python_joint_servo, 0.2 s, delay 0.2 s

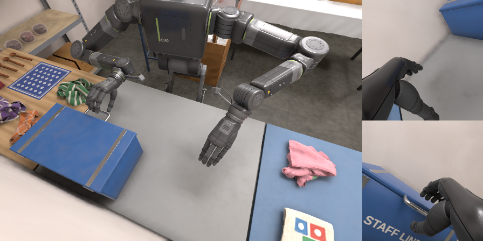R joints 36 53 -64 139 -34 -84 81, 457 -203 955, 76 -11 -64, 63 -9 77, 59, tips 15 10 124, 21 84 126, 4 84 125, -13 84 122, -28 88 110. L joints 89 69 -90 113 66 -41 28, 518 256 943, 19 -9 -98, -89 42 -21, 96, tips 15 12 123, 21 -104 125, 4 -106 126, -13 -107 121, -27 -101 104. Torso joints 265. Base. Camera 785 213 1514, -53 -13 -84, -24 97 0
right.servo_j([0.626, 0.921, -1.109, 2.429, -0.602, -1.471, 1.414])
right.gripper.move(0.059)
right.move_thumb(0.015, 0.010, 0.124)
right.move_index(0.021, 0.084, 0.126)
right.move_middle(0.004, 0.084, 0.125)
right.move_ring(-0.013, 0.084, 0.122)
right.move_little(-0.028, 0.088, 0.110)
left.servo_j([1.552, 1.212, -1.571, 1.967, 1.144, -0.714, 0.497])
left.gripper.move(0.096)
left.move_thumb(0.015, 0.012, 0.123)
left.move_index(0.021, -0.104, 0.125)
left.move_middle(0.004, -0.106, 0.126)
left.move_ring(-0.013, -0.107, 0.121)
left.move_little(-0.027, -0.101, 0.104)
torso.move(0.265)
base.move(0.000, 0.000, 0.000)

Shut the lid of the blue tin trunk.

right.servo_j([0.625, 0.921, -1.104, 2.471, -0.597, -1.504, 1.388])
right.gripper.move(0.096)
right.move_thumb(0.015, -0.012, 0.123)
right.move_index(0.021, 0.104, 0.124)
right.move_middle(0.004, 0.107, 0.125)
right.move_ring(-0.013, 0.107, 0.122)
right.move_little(-0.028, 0.105, 0.102)
left.move_thumb(0.015, 0.013, 0.123)
left.move_index(0.021, -0.106, 0.125)
left.move_ring(-0.013, -0.106, 0.122)
left.move_little(-0.028, -0.104, 0.102)
